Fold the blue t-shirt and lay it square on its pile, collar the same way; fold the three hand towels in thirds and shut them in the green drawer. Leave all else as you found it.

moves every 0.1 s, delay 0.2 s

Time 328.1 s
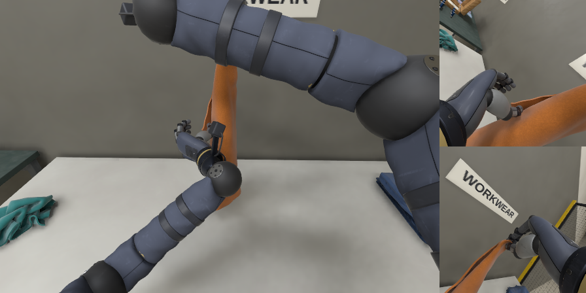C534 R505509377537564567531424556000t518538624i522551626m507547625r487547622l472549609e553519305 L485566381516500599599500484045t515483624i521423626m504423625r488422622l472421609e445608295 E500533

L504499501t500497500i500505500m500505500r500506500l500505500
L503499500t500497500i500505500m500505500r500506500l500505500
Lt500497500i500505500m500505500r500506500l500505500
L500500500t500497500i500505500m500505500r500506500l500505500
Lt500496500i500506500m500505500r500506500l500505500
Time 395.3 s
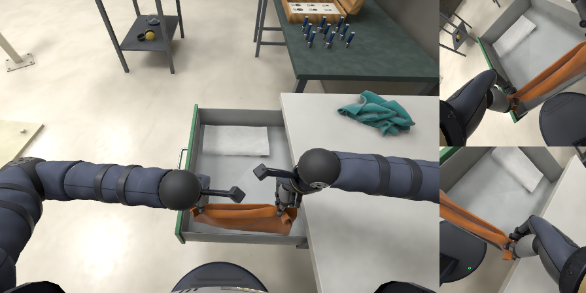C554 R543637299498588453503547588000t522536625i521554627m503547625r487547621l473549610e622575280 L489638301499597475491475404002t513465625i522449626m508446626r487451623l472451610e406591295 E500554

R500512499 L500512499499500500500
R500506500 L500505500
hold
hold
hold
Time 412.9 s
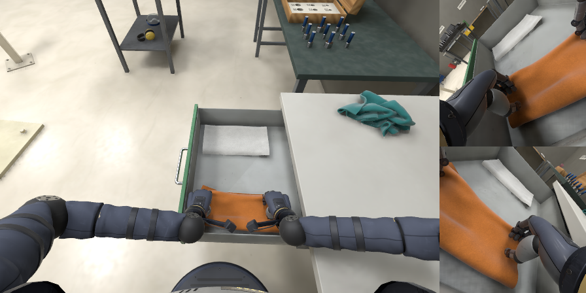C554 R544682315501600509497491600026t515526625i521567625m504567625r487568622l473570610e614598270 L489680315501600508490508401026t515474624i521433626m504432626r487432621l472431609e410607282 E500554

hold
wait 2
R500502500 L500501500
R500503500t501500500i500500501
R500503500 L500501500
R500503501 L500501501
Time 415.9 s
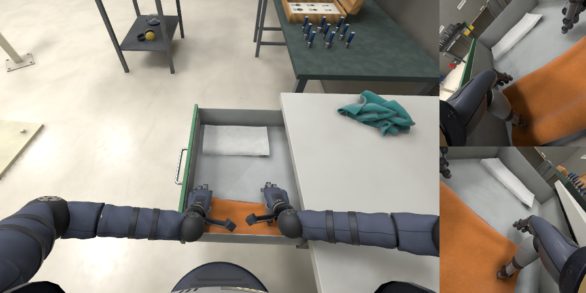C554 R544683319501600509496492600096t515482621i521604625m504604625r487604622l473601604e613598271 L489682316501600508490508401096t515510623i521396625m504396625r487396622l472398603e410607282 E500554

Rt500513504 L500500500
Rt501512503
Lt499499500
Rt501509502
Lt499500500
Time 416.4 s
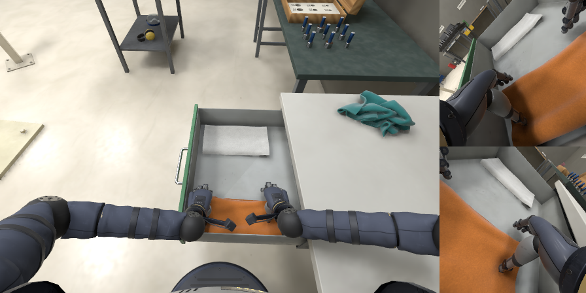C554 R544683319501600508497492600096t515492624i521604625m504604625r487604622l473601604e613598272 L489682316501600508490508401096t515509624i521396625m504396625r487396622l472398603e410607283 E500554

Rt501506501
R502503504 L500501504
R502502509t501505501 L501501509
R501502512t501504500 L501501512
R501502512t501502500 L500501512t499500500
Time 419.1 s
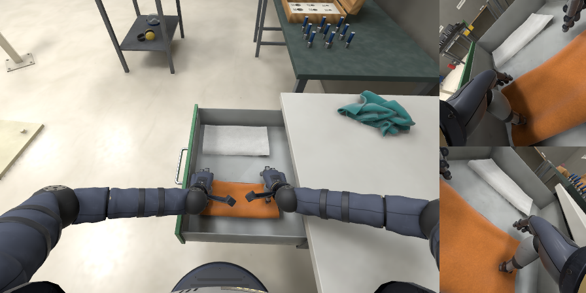C554 R545682336501600508497492600096t515493623i521604625m504604625r487604622l473601604e610597277 L490682333501600508490508401095t515506624i521396625m504396625r487396622l472398603e414605287 E500554

R500485495t500497500 L500486496t500503500
R499489492t500496500 L499490493499500500500t500503500
R499492488t500496500 L499493490t500502500e496497501
R499494483e506496496 L500494487t500501500
R499496479 L500494485
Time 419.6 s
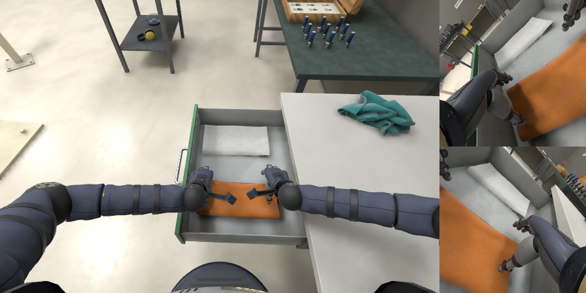C554 R544675333500600507498493600096t515491624i521604625m504604625r487604622l473601604e613594277 L489675331500600506489506401096t515509624i521396625m504396625r487396622l472398603e411603288 E500554

R498496478 L499496483
R499498477 L499498482
R499499478 L500499482
R498501480 L500500483
R499503481 L499502484
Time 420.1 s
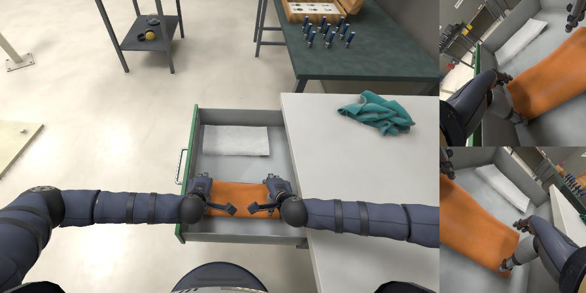C554 R544673321500600507498493600096t515490624i521604625m504604625r487604622l473601604e616594273 L489673322500600506489506401096t515510624i521396625m504396625r487396622l472398603e409603286 E500554

R500503483 L499504486e499502497
R500503487 L500503490
R499502493 L500501494
R499501497 L500501497
hold
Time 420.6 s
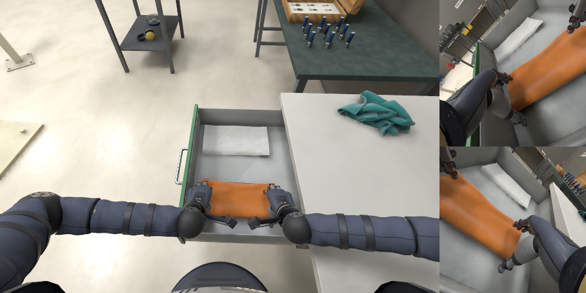C554 R544674313500600507498493600096t515490624i521604625m504604625r487604622l473601604e617595268 L489674315500600506489506401096t515510624i521396625m504396625r487396622l472398603e408605284 E500554

R500500500
hold
R500501500t500508501i500491501m500491500r500492500l500493503 L500501500t500489501i500508501m500509500r500508500l501506503
R500503499t500512501i500488501m500488500r500489500l500490505 L500503500t500486501i500512501m500512500r500512500l501509504
R500505498499499500500t500512500i500488500m500488500r500489500l500489504 L500505500t500487500i500512500m500512500r500511500l501509504
R500506498t500510499i500491499m500488500r500489500l500489502 L500506499t500491499i500509499m500512500r500511500l500509503
R500506498t500510499i500491499m500488500r500489500l500494501e498501502 L501507499t500490499i500509499m500512500r500512500l500511502
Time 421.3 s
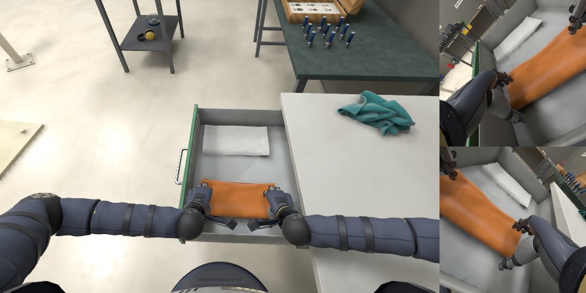C554 R543675312500600506497494600084t515497625i521595626m504597625r487597622l473594607e617596268 L489675314500600506489506401082t515501625i521404626m504404625r487403622l472403606e408605283 E500554

R500507497t500504500i500499500m500499500r500493500l500499500e498501502 L501508500t500493500i500504500m500505500r500510500
R500507498t500518499i500492500m500496499r500494500l500499500 L501508500t500495500i500505500m500505500r500505500l500505500
R500508498499500500500t500503500i500498500m500499500l500498500 L501507499499500500500t500497500i500502500m500501500r500502500
R500506498t501516498i500490499m500493499 L500506499t500489500i500506500m500503500
R500504498t500496500i500499500m500498500 L500505500t500499500i500501500m500501500
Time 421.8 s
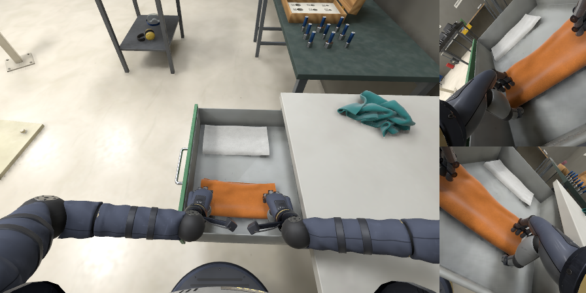C554 R543679311500600506497494600059t515511624i521585625m504586625r487584622l473585609e616597268 L489679314500600506489506401056t515488624i521416625m504417625r487418622l473417609e409607282 E500554

R500503499m500498500 L500503500t500502500i500502500
Rm500500501
L500500500500499500500
hold
hold
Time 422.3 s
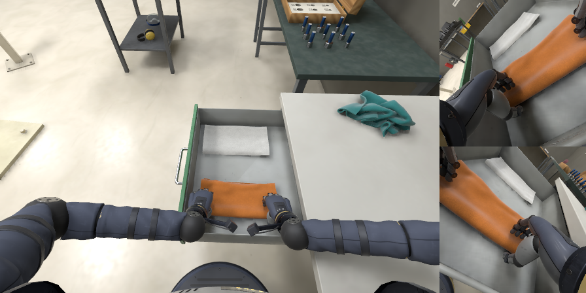C554 R543681310500600505497495600051t515515624i521580625m504581625r488581622l473583609e615597268 L490681314500600505489505401051t515486624i521420625m504419625r487419622l473417609e410607282 E500554

R500501500
R500502500 L500501500
R499503500 L500502500
R499503500
R500503500 L499501500
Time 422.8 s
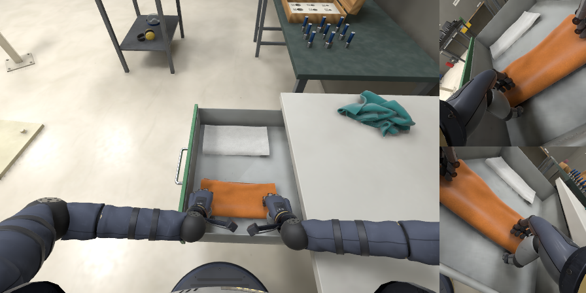C554 R543681310500600505497495600052t515514624i521580625m504581625r488581622l473583609e615598268 L490681314500600505490505401052t515487624i521420625m504419625r487419622l473417609e410608282 E500554

R501503500 L500501500
R500503500 L500502500
R500503500 L500502500
R500504500 L500502500
R500504500 L500503500
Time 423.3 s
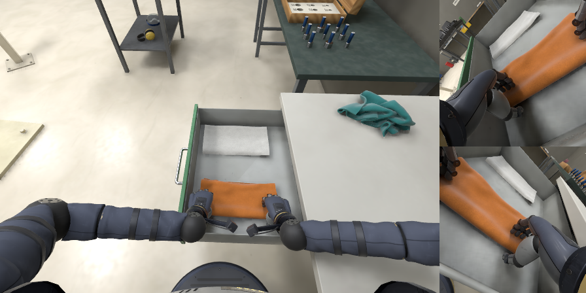C554 R543683310500600505497495600052t515514624i521580625m504580625r487581622l473583609e615599268 L489682314500600505490505401052t515487624i521420625m504419625r487419622l473417609e410608281 E500554

R500503500 L500503500
Ri501500500 L500502501
L500503501
L500503500
Rr500500499 L500502500i500499500
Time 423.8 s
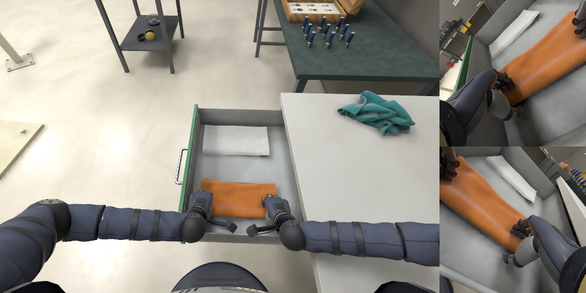C554 R543684310500600506497494600051t515514624i521580625m504580625r487581622l473583609e614599268 L489683314500600505490505401052t515487624i521420625m504419625r487419622l473417609e411608281 E500554

Ri500501500
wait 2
R500502501t500505500i500496500m500495500r500495501l500496500 L500501501t500495500i500505500m500505500r500505500l500506500
R500502502 L500501503
R500502503i500495500m500495500 L500501504i500505500m500505500r500505500l500506500
R500503504t500504500i500496500m500495500r500495500l500496500 L500501504t500496500i500505500m500505500r500505500l500506500
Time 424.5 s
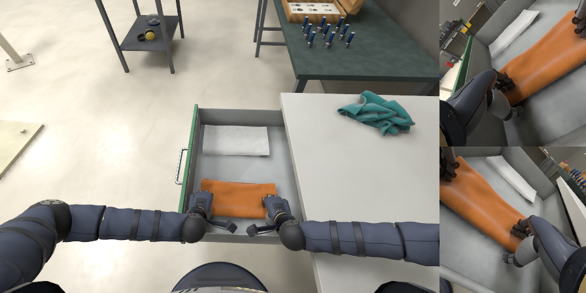C554 R543684311500600506497494600048t515516624i521578625m504578625r488579621l473581609e614599268 L490684314500600505490505401048t515485624i521422625m504422625r487421622l473420609e411609281 E500554

R500503504i500496500m500495500r500495500 L500501504i500504500m500505500r500505500l500506500
R501502504t500503500i500496500m500496500r500495500l500496500 L500502505t500496500i500504500m500505500r500505500l500506500
R501502504t500503500i500497500m500496500r500495500l500496500 L500502505t500496500i500504500m500505500r500505500l500505500
R501503504t500503501i500497501m500496501r500495500l500496500 L500502505t500496500i500504500m500504500r500505500l500505500
R501504504t500503501i500497501m500497501r500495500l500496500 L500503505t500496500i500504500m500504500r500505500l500505500
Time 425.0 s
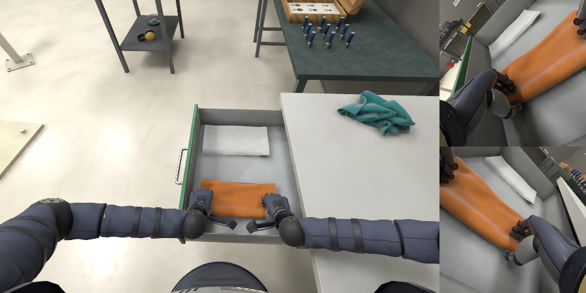C554 R543684313500600506497494600035t515521624i521570625m504570625r488571622l473575609e614599269 L490684317500600505490505401034t515479624i521430625m504430625r487429622l472429609e411608282 E500554

R501503504t500504500i500497501m500497501r500495500l500496500 L500503505t500496500i500503500m500504500r500505500l500505500
R501503504t499506499i500496500m500496500r500495500l500495500 L500502504t499496500i500503501m500503501r500505500l500505500
R501504505t499507499i500496500m500496500r500495500l500495500 L499502505t499495500i500502501m500503501r500505500l500505500
Ri500496501m500496501r500495500l500495500 L499502504t499495500i500503501m500503501r500505500l500505500
Ri500497501r500495500l500495500 Lt500495500i500504500m500504501r500505500l500505500
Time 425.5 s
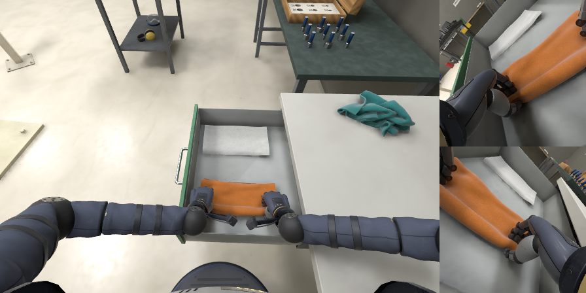C554 R543684315500600506497494600023t515525625i521563625m504563624r488563622l473568609e613599270 L490684319500600505489505401022t515474624i521437625m504437625r488437622l472437609e412608283 E500554

Rt500501500i500496500m500497501r500495500l500494500 L499503501t500494500i500504500m500504501r500505500l500505500
R501504500i500494499m500495500r500495500l500494500 Lt500493500i500505500m500505500r500505500l500505500
Ri500494500r500494500l500494500 Lt500493500i500505500m500506500r500506500l500505500
Ri500499500m500495500r500494500l500494500 Lt500496499i500506500m500506500r500506500l500505500
Rm500495500r500494500l500494500 Li500507500m500506500r500506500l501505500
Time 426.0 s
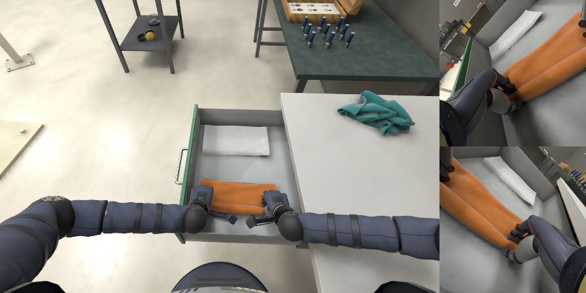C554 R543684316500600506497494600020t515523625i521558626m504558625r488556622l472560610e613599270 L490684320500600506490506401013t515470625i521442626m504442626r487444622l472445609e412608283 E500554

Rm500495500r500494499l500494500 Li500508499m500502499r500506499
Rt500508499i500497499m500499499r500498499l500497500 Li500509498
Rt500513498i500495499m500498499 Lt500490498i500506498m500503499l500501500
Rt500517496i500493498m500497498 Lt500485496i499507497m500505498
Rt500517496i500493498 Lt501482495i499507497
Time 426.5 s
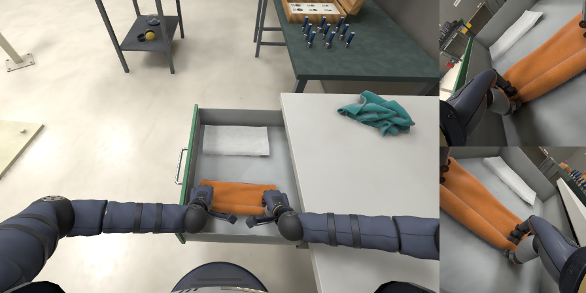C554 R543684316500600506497494600019t515522625i521557626m504555625r487550622l472552610e613599270 L490684320500600506490506401011t515472625i521447626m504445626r487452622l473451609e412608283 E500554

Ri500493498r500499500l500499500 Lm500505498
L499504499t501483496
R502503499t501521494i499489496m500494498 L499502499t502476493i499510496m500506498
R502498500t502533488i499483493m500491496 L498498500t503464486i499517493m501509496
R502492502t504541482i498478490m501488495 L498492501t505456479i498522489m501512494
R502486504t504539482i498478490m501489495r500499500l501499500 L498486503t505456479m501512494
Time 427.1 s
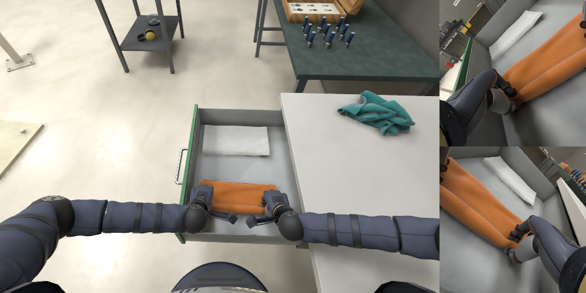C554 R543683316500600505497495600012t516528624i521556626m504555625r487550622l472551610e613599270 L490683320500600505490505401007t515470625i520449626m504447626r487452622l472451609e412608283 E500554

R502481506t504538482i497478490m501489495r500497500l501498500 L498482505i500523489m501512494
R502480507499500499500t504538481i496478490 L499480506t505458479m501513494
R501481508t504539481i497476490m500488495 L499480506t504458478i497525488m501514493e496490508
R501482509m500488494 L499481507
R501482510t504540480i497475489m500487494 L499482509t504457478i497526487
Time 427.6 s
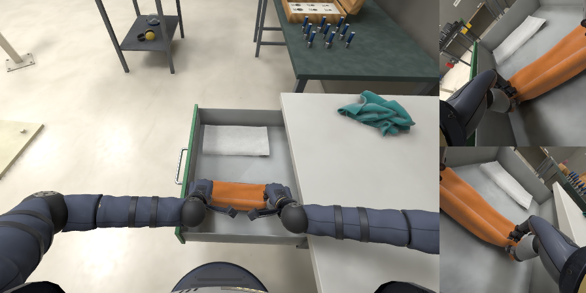C554 R544675319500600504497496600006t516532624i522555626m505552625r487548622l473549610e616595271 L490675322500600505490505401004t516467625i521447626m502448626r487452622l472451609e410605284 E500554

R502482511t505541480i498474488m501487494e504489508 L500482510
R502482511 L500482510
R502483512t505542479i497474488m502487494 L499483511
R501483512 L499483512
R501483513t504543479 L500483512
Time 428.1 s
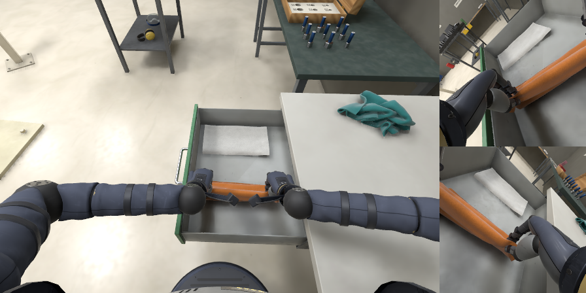C554 R544665324500600504497496600005t517531625i522553626m508550626r487547622l473549610e617590274 L490665327500600505490505401003t516466625i521447626m501448626r487453621l472451609e408601288 E500554

R501483513 L500483512e499489510
R501483513t504544478m499487493 L500483512
R501483513 L500483512
R501483513t504545478 L500484513
R501484513i496475487 L500484513
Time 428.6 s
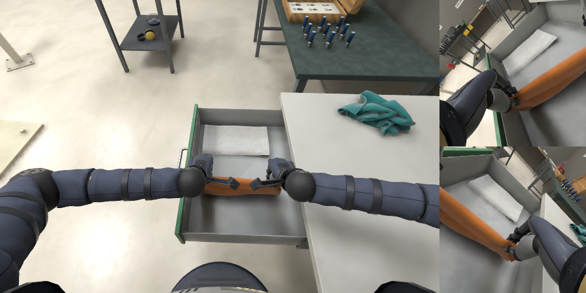C554 R544655331500600504497496600005t516531625i522552626m505549626r487547622l473549610e618586277 L490655333500600505490505401003t516466625i521447626m501448626r487453621l472451609e408596293 E500554

R501484514 L500484514
R501485514i496474487e500490508 L500484514
R501485514 L500484515
R501486513 L500486514
R501489510 L500489510
